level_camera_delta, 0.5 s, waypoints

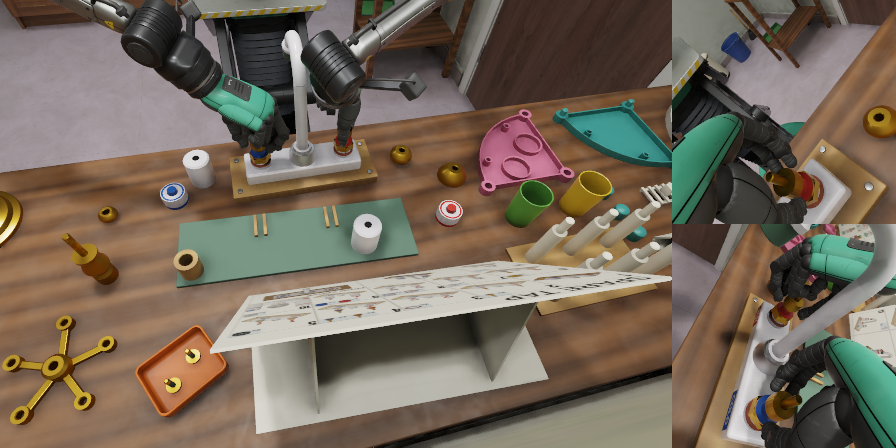R -111 476 464, -1 100 0, 100 1 0, 29, tips 16 24 124, 25 67 126, 6 68 125, -10 42 57, -22 41 52. L 37 477 500, -1 100 0, -13 -1 -99, 29, tips 16 -24 124, 24 -67 125, 6 -67 125, -10 -42 57, -22 -41 52. Base. Camera 1335, 4 84 54, 100 -5 0

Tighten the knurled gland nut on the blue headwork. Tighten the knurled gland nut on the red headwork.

R500500501501400500508t499497501i499507499m500504500r500498508l501498507 L500499499501393500509t500504500i500495500m500494501r500502506l501502506 B500500501
